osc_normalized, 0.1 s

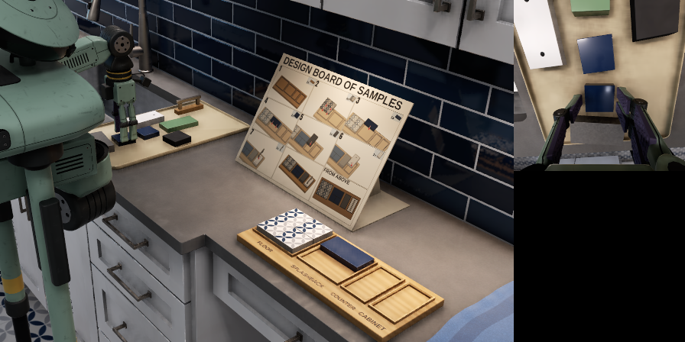R 512 339 951, 0 0 -100, -9 -100 0, 56. Base. Camera -259 -1144 1681, 57 68 -46, 77 -63 3

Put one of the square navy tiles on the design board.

[0.001, 0.001, -0.016, 0.000, 0.000, 0.000, 0.06, 0.000, 0.000, 0.000]
